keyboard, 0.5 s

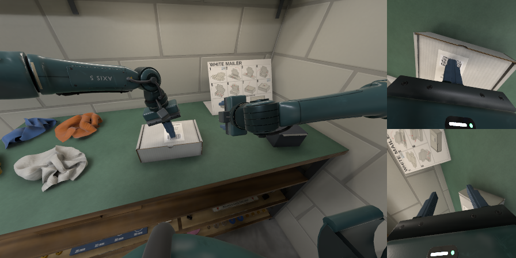R 108 246 405, -15 50 85, 9 87 -49, 70. L -80 309 376, 24 97 4, -96 24 -16, 0. Base. Camera 1245, 0 61 80, 100 0 0

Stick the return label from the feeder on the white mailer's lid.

L> f11 s2
